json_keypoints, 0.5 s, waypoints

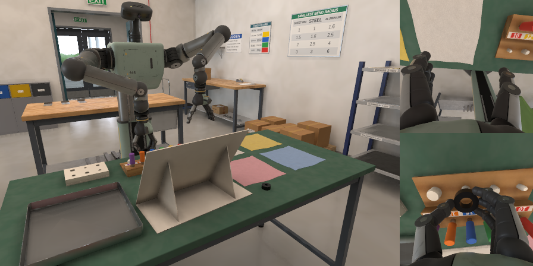R 428 -100 77, 1 3 -100, -1 100 3, 44, tips 0 -32 145, 23 19 146, 0 30 146, -23 21 147. L 427 229 195, 0 0 -100, 0 -100 0, 126, tips 0 76 145, 23 -74 147, 0 -74 147, -23 -74 147. Base. Camera 1600 -456 537, -82 48 -30, 50 86 0
{"right": {"points": [427.1, -103.3, 197.4, 428.1, -131.5, 76.5, 427.4, -67.7, 78.5], "thumb": [0.0, -31.6, 144.7], "index": [23.0, 19.5, 146.5], "middle": [0.0, 29.9, 146.5], "ring": [-23.0, 21.0, 146.6]}, "left": {"points": [427.5, 229.3, 314.9, 427.2, 156.2, 195.0, 427.1, 302.3, 194.9], "thumb": [0.0, 75.7, 144.9], "index": [23.0, -74.0, 146.6], "middle": [0.0, -74.0, 146.6], "ring": [-23.0, -74.0, 146.6]}, "base": [0.0, 0.0, 0.000]}

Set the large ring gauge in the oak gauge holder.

{"right": {"points": [426.2, -103.8, 178.1, 427.1, -124.4, 57.4, 426.6, -75.7, 58.9], "thumb": [0.0, -21.0, 141.9], "index": [23.0, 14.5, 145.2], "middle": [0.0, 23.7, 145.4], "ring": [-23.0, 14.9, 145.1]}, "left": {"points": [427.3, 229.4, 314.9, 427.2, 156.4, 194.9, 427.1, 302.5, 194.9]}, "base": [0.0, 0.2, 0.000]}
